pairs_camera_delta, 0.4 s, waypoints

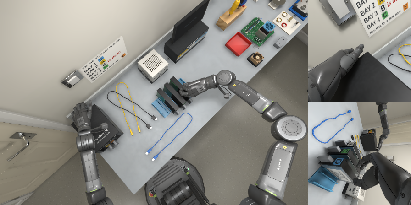R 171 -78 960, -41 -25 88, -74 65 -16, 33, tips 15 23 124, 23 71 125, 6 71 125, -10 40 66, -22 39 59. L -350 59 972, -4 -11 99, 51 86 11, 0, tips 65 -96 80, 23 -80 105, 5 -84 111, -13 -78 106, -32 -69 91. Base. Camera 1069, 0 -23 -97

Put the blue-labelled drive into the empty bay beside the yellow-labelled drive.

R: position x=-11 y=-3 z=+34 rotation rx=-2.0 ry=-2.1 rz=+0.5 thumb thumb_x=+0 thumb_y=+0 thumb_z=+0 index index_x=+0 index_y=+0 index_z=+0 middle middle_x=+0 middle_y=+0 middle_z=+0 ring ring_x=+0 ring_y=+0 ring_z=+0 little little_x=+1 little_y=+0 little_z=+0 | L: position x=-2 y=+1 z=+0 rotation rx=+0.0 ry=+0.1 rz=+0.0 thumb thumb_x=+0 thumb_y=+0 thumb_z=+0 index index_x=+0 index_y=+0 index_z=+0 middle middle_x=+0 middle_y=+1 middle_z=+0 ring ring_x=+0 ring_y=+1 ring_z=+0 little little_x=+0 little_y=+0 little_z=+0 | base forward=+0 left=+0 turn_left=+0.0
